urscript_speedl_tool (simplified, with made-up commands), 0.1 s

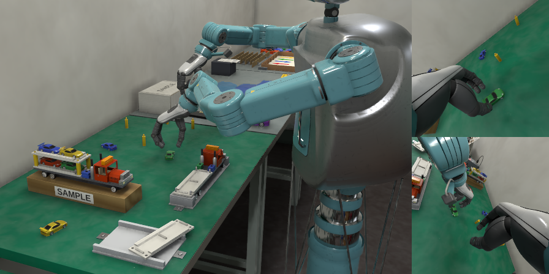R -52 420 1497, 0 100 -1, -87 0 -49, 12, tips 15 28 125, 15 66 126, 6 43 74. L -110 538 1350, 0 100 0, 100 0 -3, 37, tips 15 -21 124, 24 -72 125, 6 -73 125. Base. Camera 589, 0 36 93, 100 -1 0

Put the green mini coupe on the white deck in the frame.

right: speedl(in_tool([0.000, 0.000, 0.000, 0.00, 0.00, 0.00]), a=5)
right: rq_move(223)
right: set_thumb([0.000, 0.000, 0.000])
right: set_index([0.000, 0.000, 0.000])
right: set_middle([0.000, 0.000, 0.000])
left: speedl(in_tool([0.007, 0.002, 0.004, 0.00, 0.00, 0.00]), a=5)
left: rq_move(156)
left: set_thumb([0.000, 0.000, 0.000])
left: set_index([0.000, 0.000, 0.000])
left: set_middle([0.000, 0.000, 0.000])
set_base([0.000, 0.000, 0.00])
